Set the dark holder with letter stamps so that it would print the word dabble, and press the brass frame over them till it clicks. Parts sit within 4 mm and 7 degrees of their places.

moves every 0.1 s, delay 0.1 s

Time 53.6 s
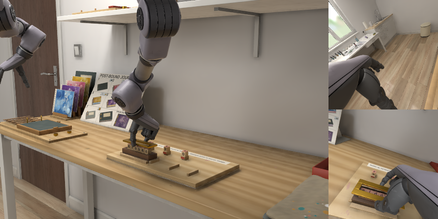C510 R480580550480595522580503560024t515519624i523571625m505545562r488543556l472540550e497480467 L345536604498599516596498526096t515512623i526395624m505394625r484394622l460398603e374474521

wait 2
R500502500500499500500t501514497
R499504499
R499504499
R499504500
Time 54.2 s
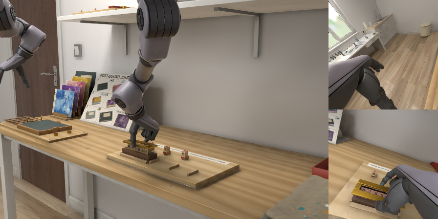C510 R479581549479595522579503561024t514519624i523571625m505545562r488543556l472540550e496480468 L345536604498599516596498526096t515512623i526395624m505394625r484394622l460398603e374474521

R500503501
R500503500
hold
R500501499
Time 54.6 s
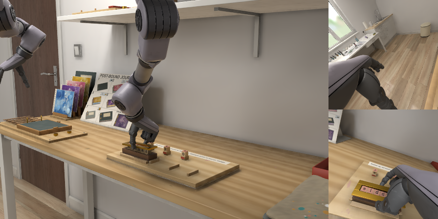C510 R479583549479595522579503561024t514519624i523571625m505545562r488543556l472540550e495481469 L345536604498599516596498526096t515512623i526395624m505394625r484394622l460398603e374474521

R500502499
R500503500
R500504501t504514498
R500504501
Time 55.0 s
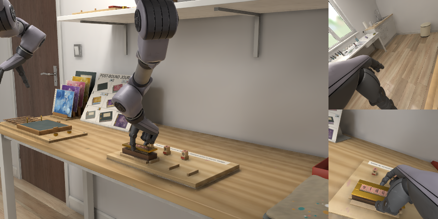C510 R479584549479595522579503561024t514519624i523571625m505545562r488543556l472540550e495481469 L345536604498599516596498526096t515512623i526395624m505394625r484394622l460398603e374474521

R500504500
R500504500
hold
hold
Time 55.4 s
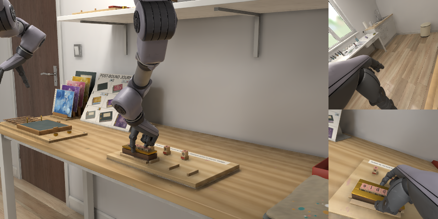C510 R479586549479595522579503561024t515519624i523571625m505545562r488543556l472540550e494482470 L345536604498599516596498526096t515512623i526395624m505394625r484394622l460398603e374474521

hold
R500501500t501507499i499493499
Rt499500500i500499500
R500501500t500499500i500501500
hold
Rt500499500i500501500
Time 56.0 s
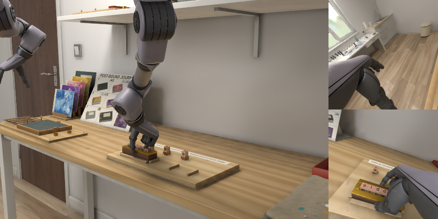C510 R479586549479595522579503561027t515517625i523573626m505545562r488543556l472540550e494482471 L345536604498599516596498526096t515512623i526395624m505394625r484394622l460398603e374474521

Rt500499500i500501500
Rt500496500i500504500
R500499500
R500496500t500498500m500499503r500499502l500499502
R500493500m500499506r500499505l500499504
R501491500t500501500r500499506l500499504
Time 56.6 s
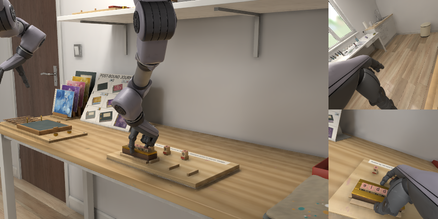C510 R479585549479595522579503561032t515514625i523577626m505545564r488542557l472540551e495481470 L345536604498599516596498526096t515512623i526395624m505394625r484394622l460398603e374474521

R501492500m500500506r500499506l500499505
R500495500m500500506r500499505l500499504
Rr500499504l500499504
Rl500499503
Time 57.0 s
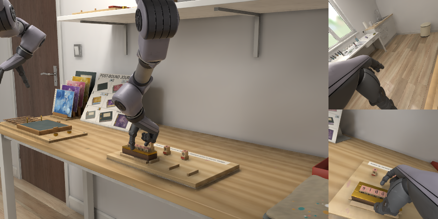C510 R479583549479595522579503561031t515515625i523577626m505544572r489540564l473538557e496480468 L345536604498599516596498526096t515512623i526395624m505394625r484394622l460398603e374474521

Rm500500501
Rt500502500i500498500
R500500500499501502500t500505500i499495500
R500500501497503504500t500509500i499491500m500500501
R500500501497504503500t500511500i499490500
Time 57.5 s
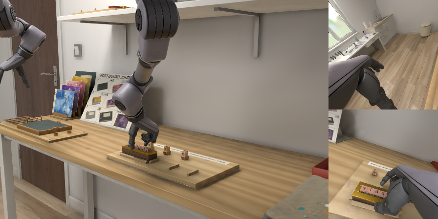C510 R479583549478595521580505560027t515517625i523574626m505544574r489540566l473538560e497480469 L345536604498599516596498526096t515512623i526395624m505394625r484394622l460398603e374474521

R500501501497503502500t500510500i499495500
R500501500498502502500t500504500i499495500
Rt501500500i500498500
R500500500499501501500t501504499i500493499m500500499l500500499
